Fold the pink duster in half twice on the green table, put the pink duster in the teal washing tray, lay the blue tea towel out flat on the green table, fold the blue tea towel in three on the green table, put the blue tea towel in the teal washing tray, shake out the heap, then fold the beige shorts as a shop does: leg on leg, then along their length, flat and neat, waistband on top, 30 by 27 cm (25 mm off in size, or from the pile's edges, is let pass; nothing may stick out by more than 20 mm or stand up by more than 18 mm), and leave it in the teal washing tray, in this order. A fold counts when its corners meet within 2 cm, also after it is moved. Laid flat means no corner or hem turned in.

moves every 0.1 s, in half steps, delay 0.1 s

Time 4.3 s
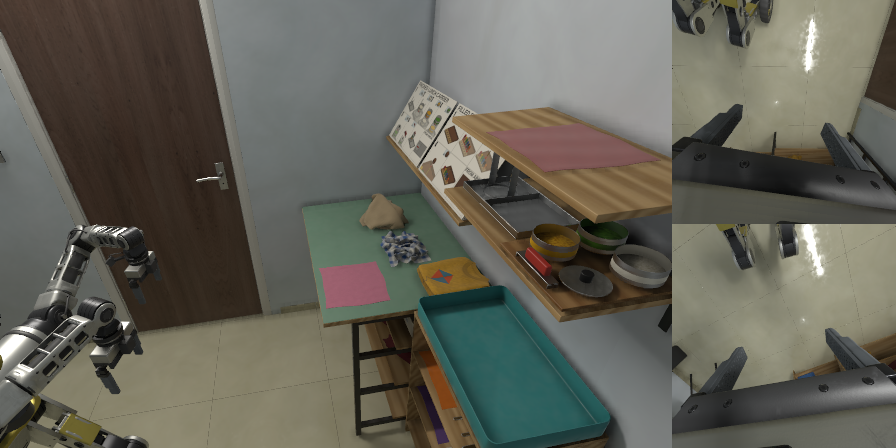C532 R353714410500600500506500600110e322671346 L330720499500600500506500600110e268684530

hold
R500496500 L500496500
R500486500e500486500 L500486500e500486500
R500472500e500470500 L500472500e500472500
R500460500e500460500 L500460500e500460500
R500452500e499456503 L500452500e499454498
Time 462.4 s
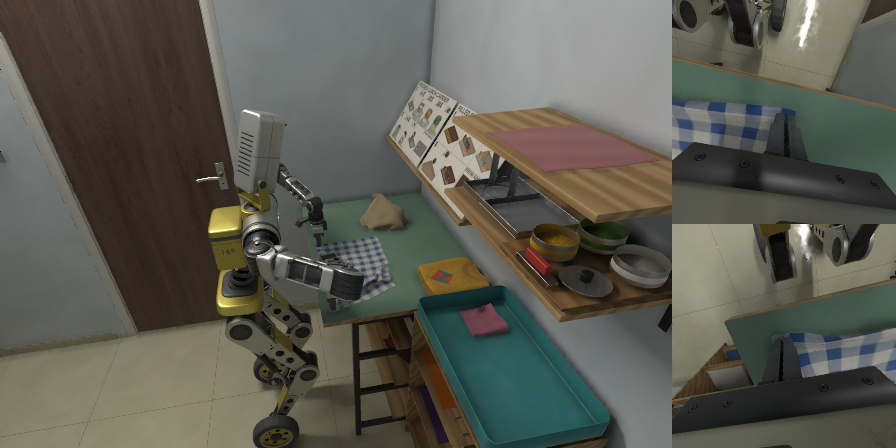C532 R485763513501600501484499599002e500678448 L468763617502600500484500599003e419689668

R482506493 L482506499
hold
hold
hold
R493490494e498488501 L492490501
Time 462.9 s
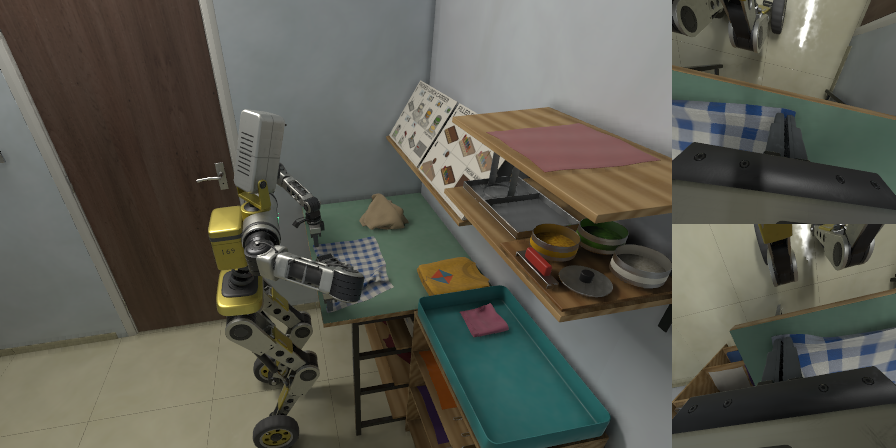C532 R483763512501600501484499599002e500678448 L465763617502600500484500599003e418689668

R496472495 L494472501
R505452502 L505452502
R516444506501500497500 L516444502499500498500
R534446513500500496500 L537446504500500496500
R551452522500500496500 L555452507502500495500
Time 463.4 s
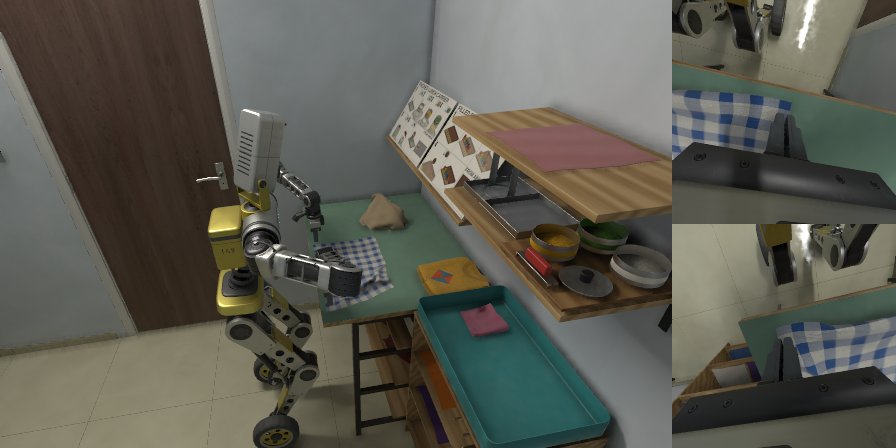C532 R483754512501600501484500599002e498672447 L466754617501600500484500599003e416685668

R562460528500500496500 L567462508
R567470530500500496500e507476521 L569470507500500496500
R568480531500500496500e509482526 L571478508e549504492
R571486533502500495500e511490530 L573486508500500496500
R571492533502500495500 L573492508502500495500
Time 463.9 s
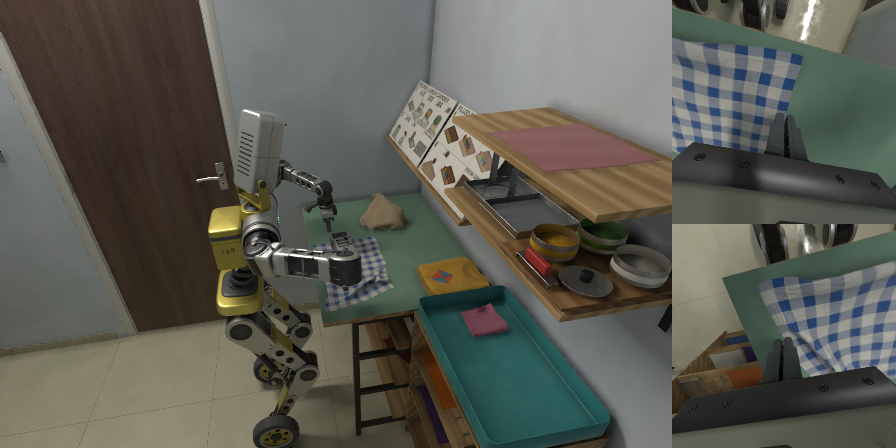C532 R500744519505600501484500599002e500665451 L483744619505600500484500599003e427687667

R571498533500500496500 L571498508502500495500
R570500535500500496500 L571502508500500496500
R570502535500500496500 L569502509500500496500
R570502535500500496500 L569500507500500496500
R570502535502500495500 L569502507500500496500
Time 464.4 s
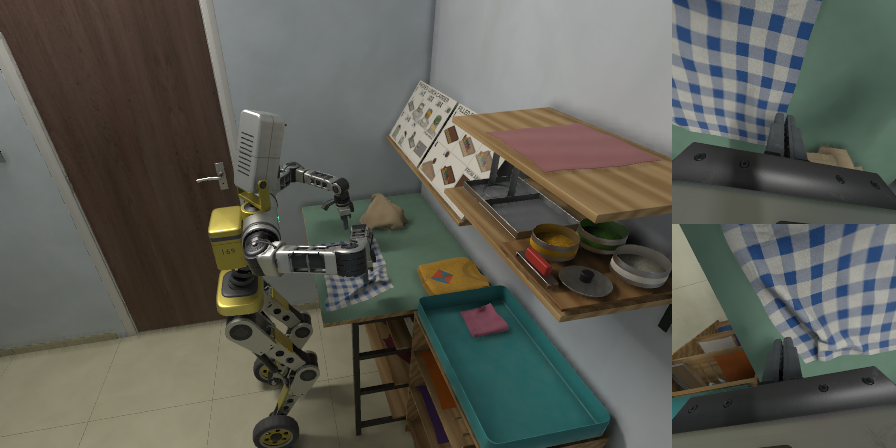C532 R519743529509600501484500599002e504666460 L503743621509600501484500599003e440690664

R570502535e514506546 L567502508502500495500
R568504536500500496500 L564502507502500495500
R561504535500500496500 L558504508500500496500
R552504530 L551504506
R542502521501500497500 L538502503501500497500
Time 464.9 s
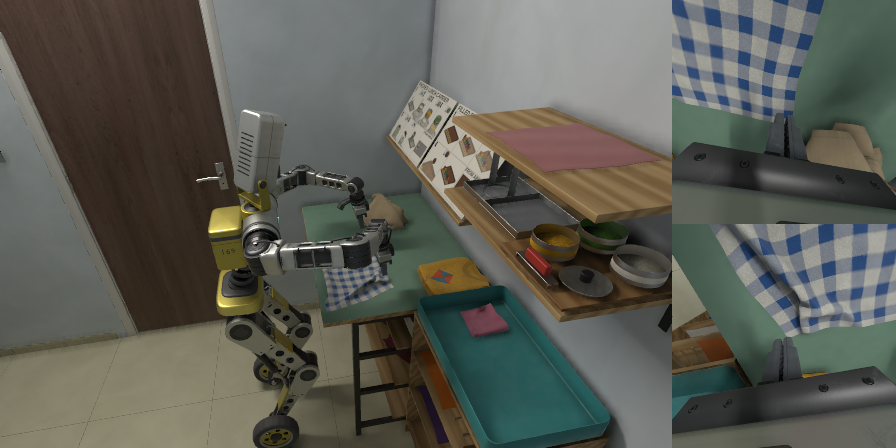C532 R538744538512599502484500599002e507669472 L521744623512599502484500599003e452692658

R529502516 L528502503
R515502509501500497500 L514502503e507492497
Le504494498
L500500500
hold
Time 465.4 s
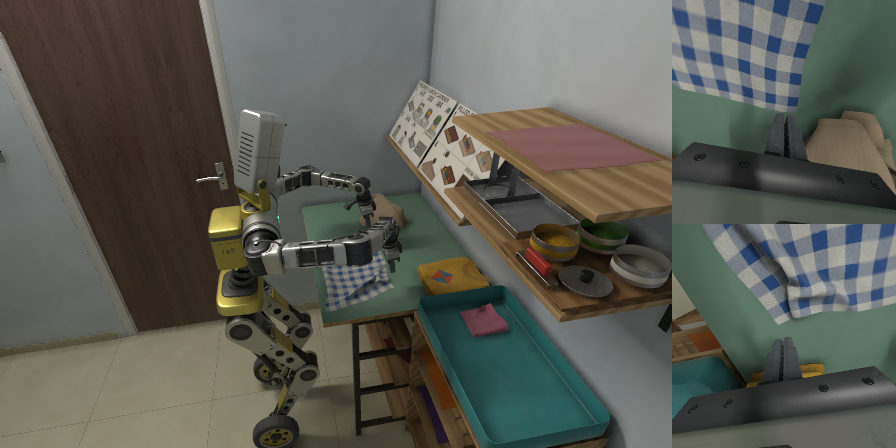C532 R545744542513599502484500599002e508671477 L527744624513599502484500599003e456691656

R502500499
hold
R497504499500496500500 L501504502
R496510500499492503500 L503510507
R495520498498486505500 L507520510500500504500
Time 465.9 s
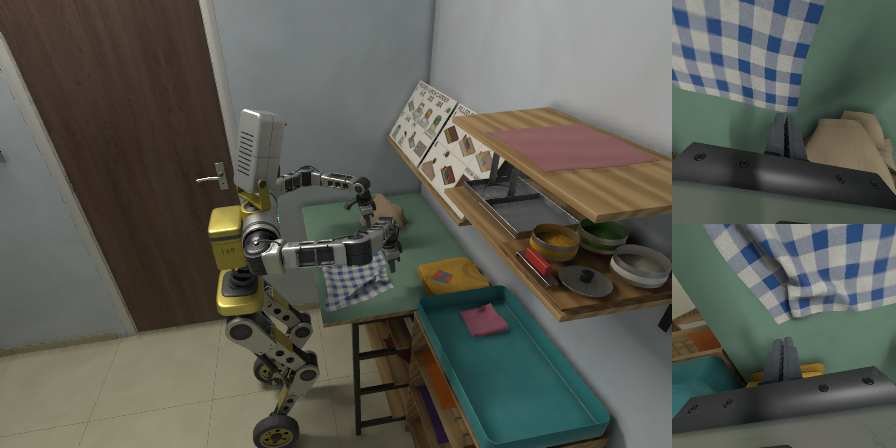C532 R544745542514599503483500599002e508671477 L527745624513599502484500599003e456692656

R493526499496480506500 L509526511499500507500
R492532497496478506500 L509532511499500507500
R491536495497474508500 L507536512499500507500
R492540497497474508500 L507540510499500507500
R494540496497476508500 L506540504
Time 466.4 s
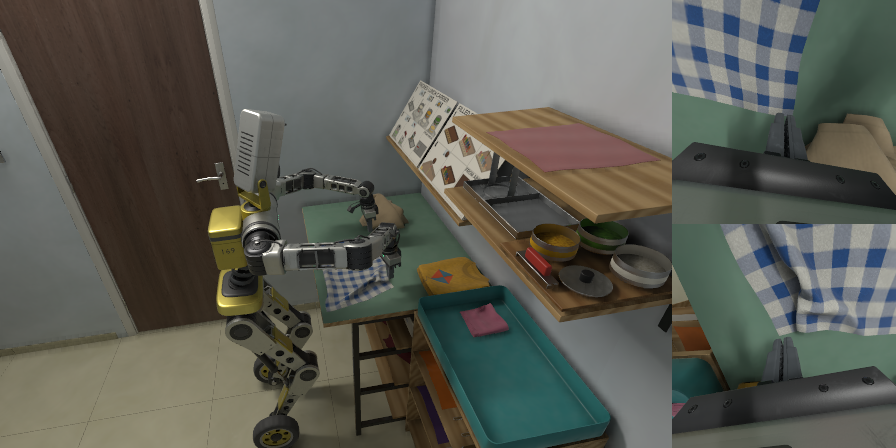C532 R543752541507600502465501594002e509676478 L529752627508600501484500599003e458694653

R497538497498482505500e502514510 L503538503499500503500
R497534497498488501500e501512508 L501534502e502512495
R500528500 L502528499e505504496
R500522500 L502522499
R500514500 L500514500
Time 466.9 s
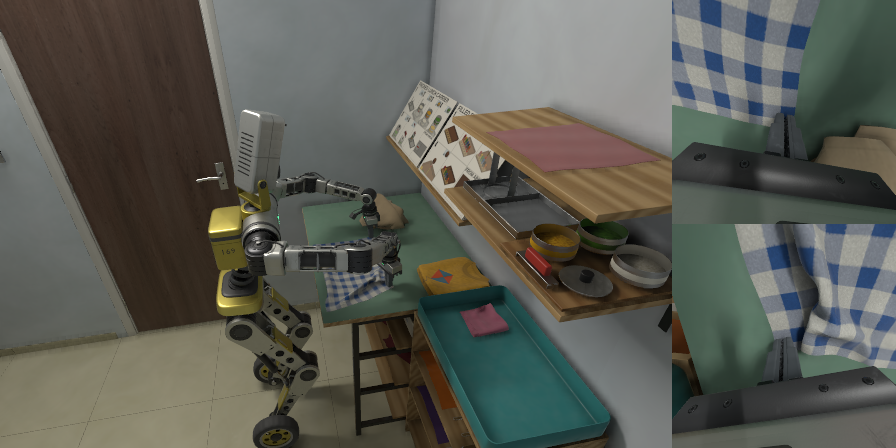C532 R542762541504600500451501587002e509681480 L530762628505600501484500599003e460698651

R500506500
hold
hold
R504506494501504502500
R507506486501508502500
R510506478500510500500
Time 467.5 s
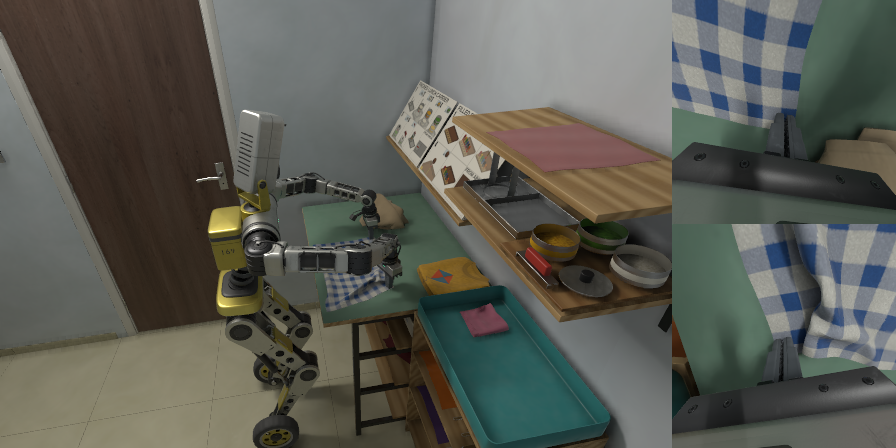C532 R542763540503600501453501588002e509682480 L531763628506600500484500599003e460698651

R512506473499514498500
R515506469500516500500 L501506502
R516506467500518500500
R517506464500518500500
R515506465498516501500
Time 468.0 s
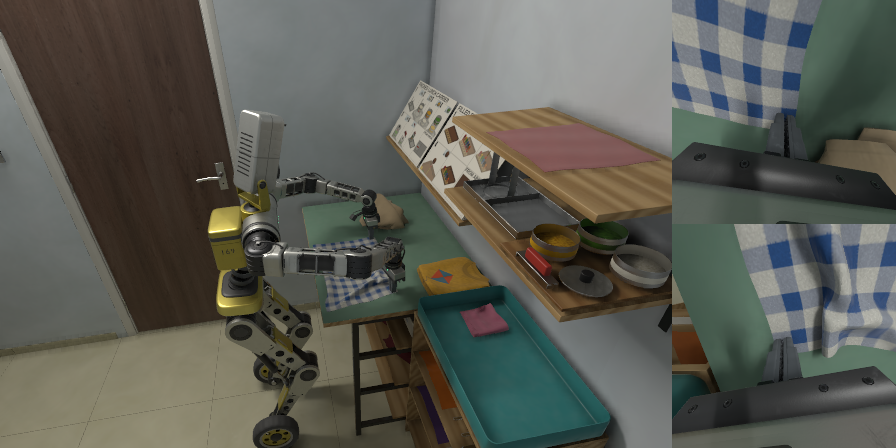C532 R545763534503600502465500594002e508682476 L531763628505600500484500599003e460698651

R515506465498516501500 L503506503
R513506466500516500500e497492482
R516506467500518500500e497494484 L506506504e503502497
R518506471499520498500 L511506504
R524506481498514496500 L519506505
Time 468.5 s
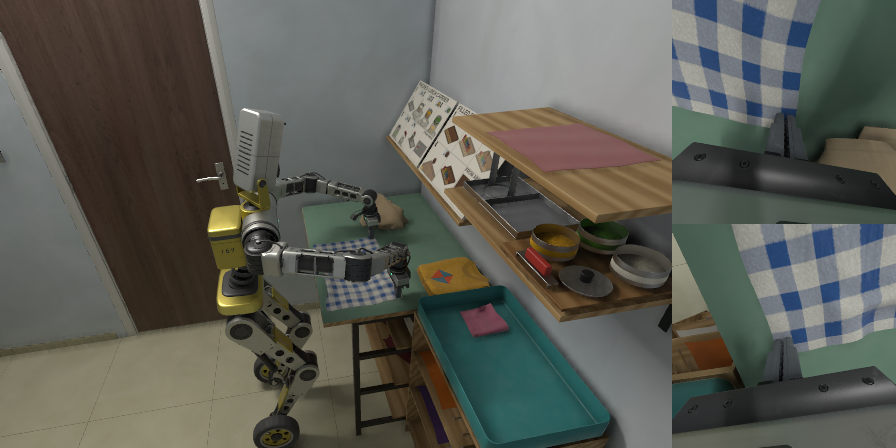C532 R549763526503600502480499598002e508681471 L531763628505600500484500599003e461698650

R533506490 L530506504501500497500
R532506497498500496500 L530506504
R526506500500500496500 L528506505501500497500
R522506501 L524506505
R518506501 L519506503
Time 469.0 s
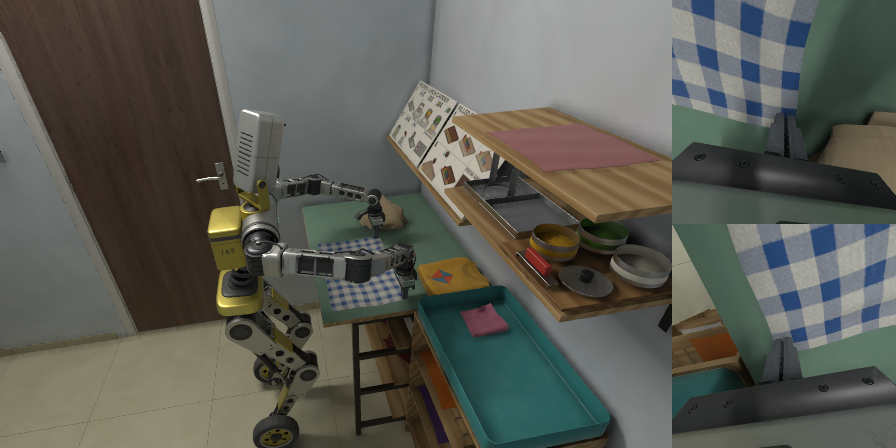C532 R555763524506600501484500599002e508682472 L537763629506600501484500599003e465698647

R510506502499500498500
R504506500 L505506502
hold
hold
R502490499 L503486501
R502474499 L499466498
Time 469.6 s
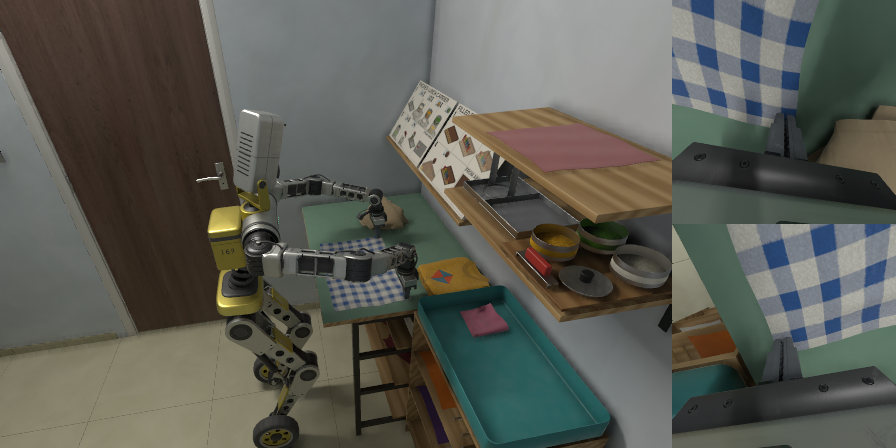C532 R556763524506600501484500599002e508683473 L539763629506600501484500599003e466698645

R498464501 L490448487499502498500
R496464502 L477440473500504500500
R498474501 L464448457501506502500
R499484503 L455460441501506502500
R499490503 L451468432500506500500
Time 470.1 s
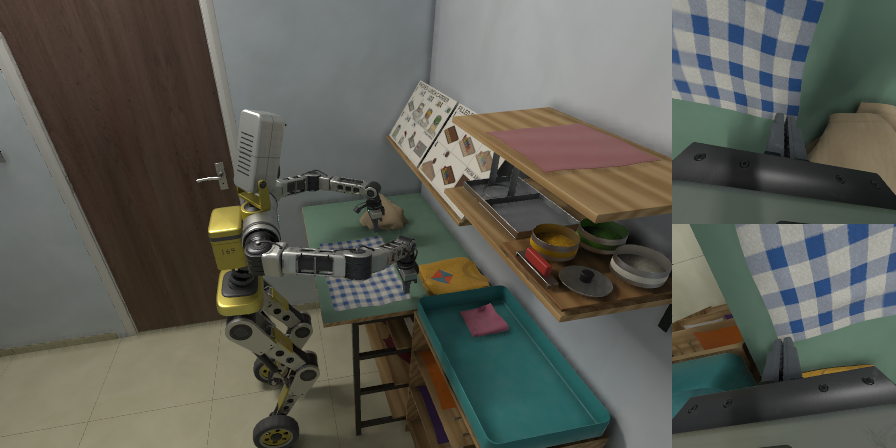C532 R556756524507600501484500599002e508679471 L534751624506600501487500599003e464694649

R499492503 L450474430499506503500e496490506
R498494501 L451484427499506503500e506492498
R498494501 L454490424499506503500
R498492501 L455494421499508503500
R497492503 L459496420499508503500
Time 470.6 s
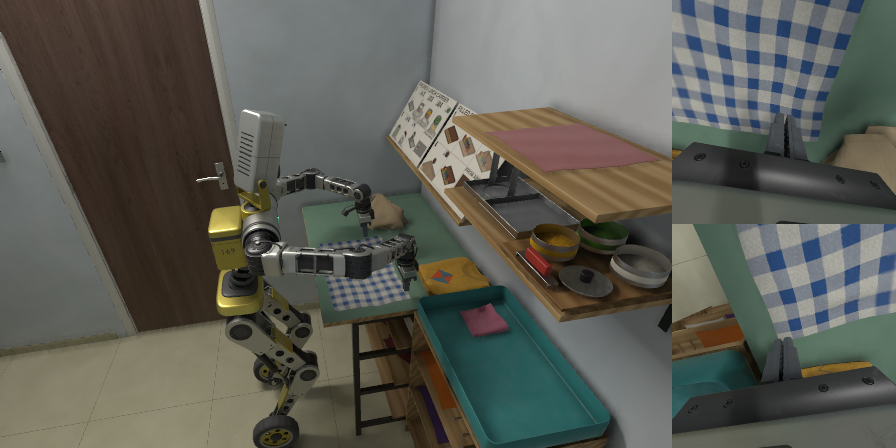C532 R556753525507600501484500599002e508678471 L521744604505600501492500600003e463693650

R497494503 L461498419500508504500
R499496503 L462500418500508504500
R499496503 L464500417499506503500
R499494503 L465498419499506503500
R499494503 L466498417499508503500e537502454
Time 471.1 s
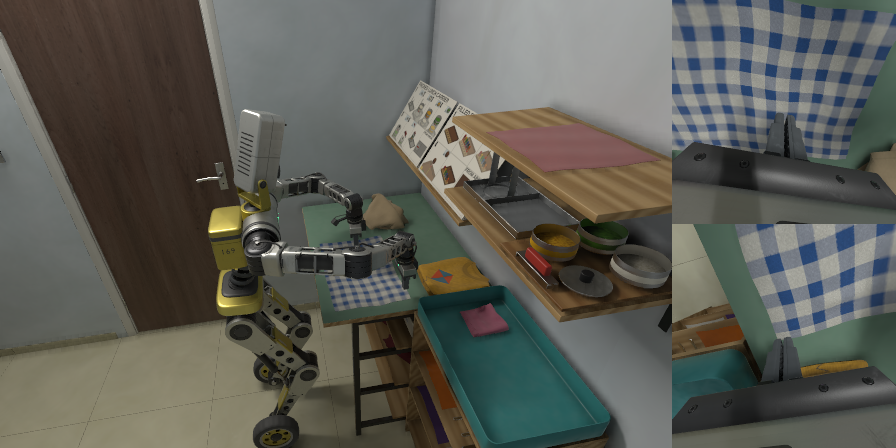C532 R555751525507600501484500599002e508677471 L510744582503600500499500600003e470695642

R498496501 L468498416499508503500
R496498502e502492504 L470498415499508503500
R498498501 L472500414499508503500
R499498503 L472502416501506502500
R498498501 L474502415501506502500
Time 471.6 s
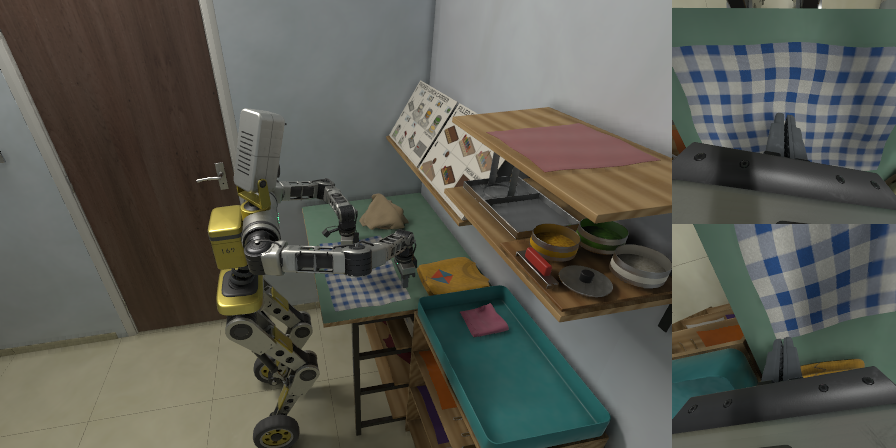C532 R554750526507600501484500599002e508675471 L501743559501600500507500600003e480696627

L476504414498508501500
R498498501 L476506414498508501500
L478508414500508500500
R499498503 L479510416500508500500
R498498501 L482510423499506498500
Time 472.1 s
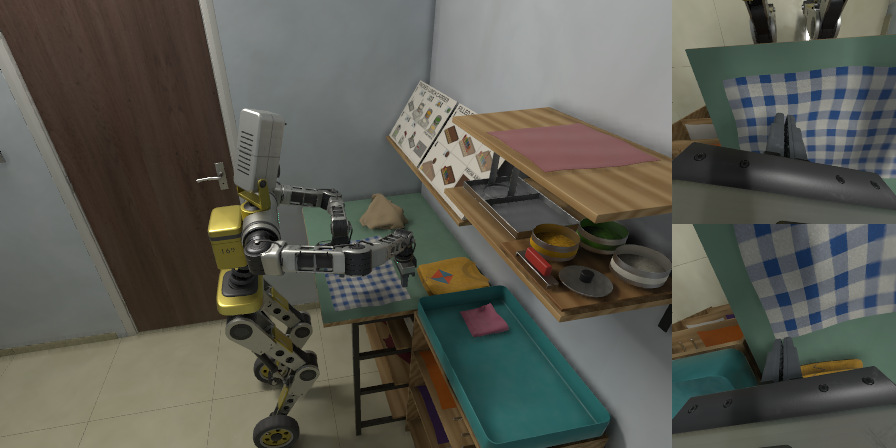C532 R554750526507600501484500599002e508675471 L495744535500600500514500599003e486699606

L487510434499504498500
L490508448498504501500
R500500500 L492506462498504501500
L496502480
hold
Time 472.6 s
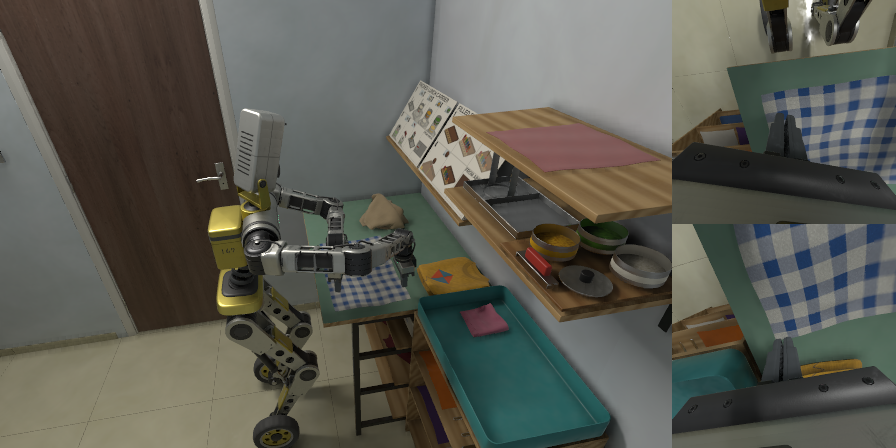C532 R554749526507600501484500599002e508675471 L491747519500600500518500598003e487700590

hold
hold
R498504501 L503508497
R499510503501500502500 L503518492
R499520503499500503500 L504528489
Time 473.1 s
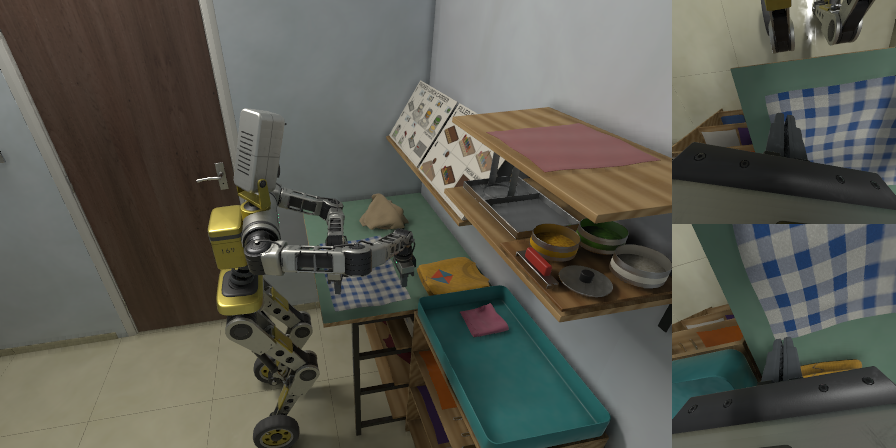C532 R554750527507600501484500599002e508675471 L491748517500600500518500598003e487700589

R497526503499500503500 L504536489
R496532502500500504500 L505540491
R496534502 L504540494e498510494
R496538502 L505540496
R497538499 L504536498
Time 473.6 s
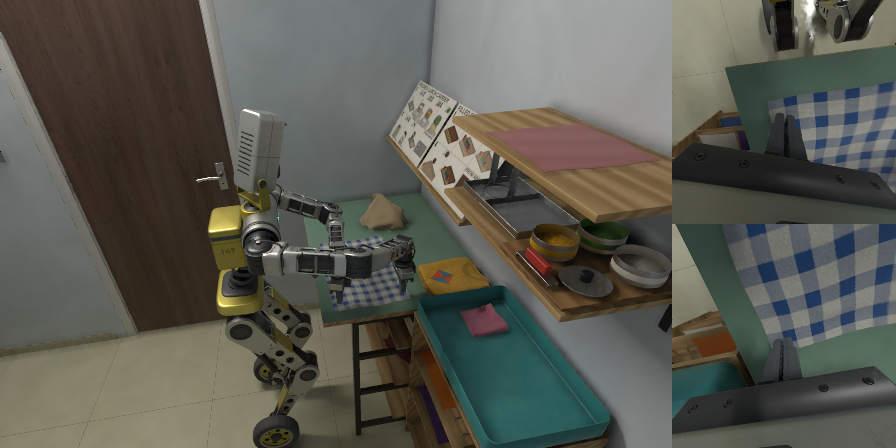C532 R553758527504600501484500599002e508680473 L492758515500600500518500598003e485704587

R499530498 L502528499
R500518500 L500520500
R500508500 L500510500
R500506500
Re502498506
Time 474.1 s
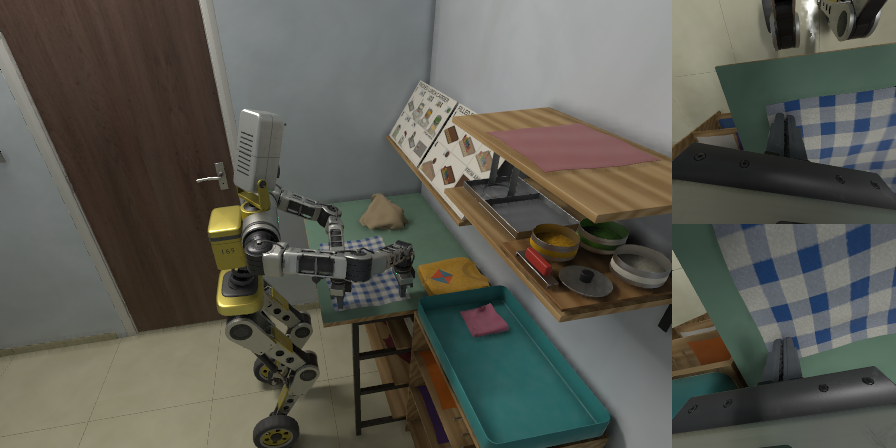C532 R553763527504600501484500599002e508683474 L493763515500600500518500598003e485706587

hold
hold
hold
R498506494501502502500 L494506501500504500500
R493506490501506502500 L490506502500508500500
R488506481501510502500 L485506505501512502500
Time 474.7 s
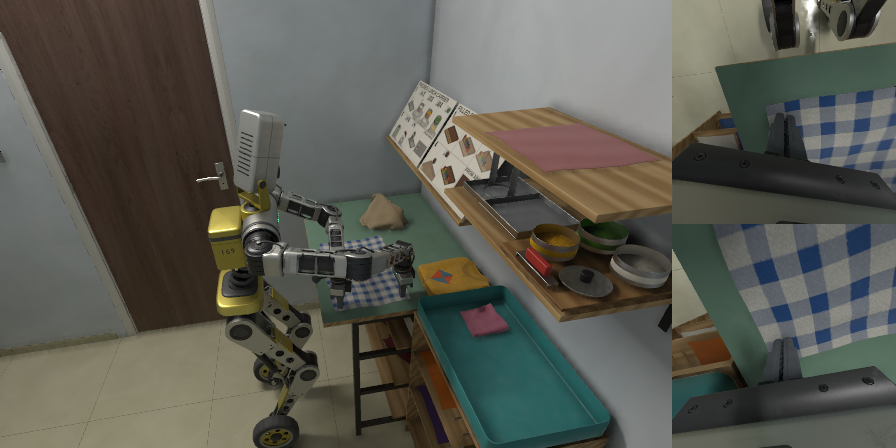C532 R553763527503600501484500599002e508683474 L493763515501600499519500598003e485706587

R483506475499512503500 L479506507501516502500
R484506472499514503500 L478506510501518502500
R481506471499516503500 L478506510503520501500
R478506470499516503500 L476506510503520501500
R478506470499516503500 L474506511501520502500
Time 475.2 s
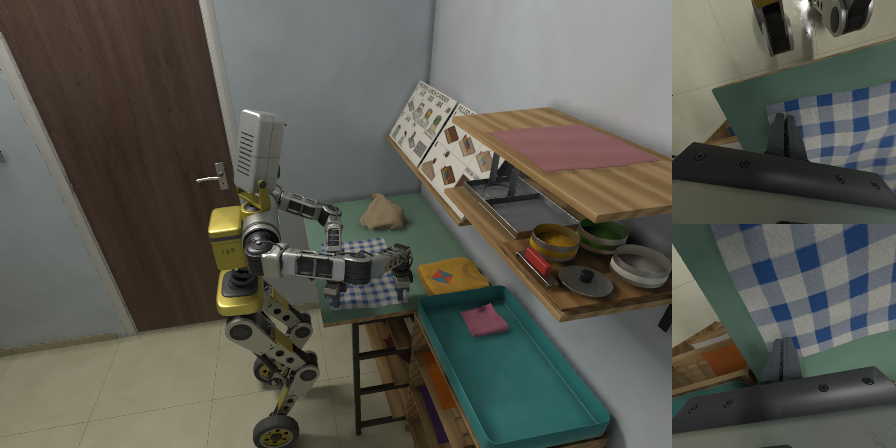C532 R549763522503600501496499600002e507682468 L488763516501600499533500594003e485706588

R477506473499516503500 L477506512501520502500
R477506473499514503500 L477506512501520502500
R475506474499514503500e495490478 L477506512503520501500
R475506474499516503500 L477506512503520501500
R474506474499516503500 L478506514501520502500
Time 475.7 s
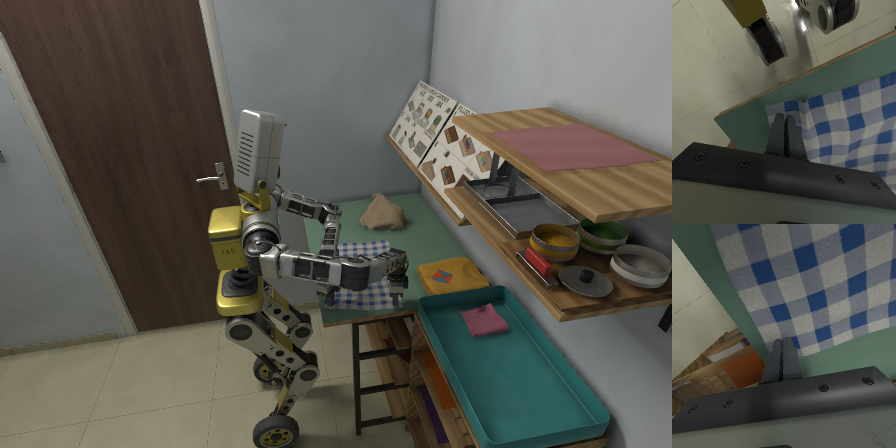C532 R544763515502600501509499600002e505679461 L483763518501600499550500587003e485706591

R473506477499514503500 L478506514501518502500
R473506477499514503500 L480506513503518501500
R473506477499516503500 L480506513503518503500
R472506480499516503500 L481506512503518503500e502492506
R472506480499514503500 L481506512501518502500
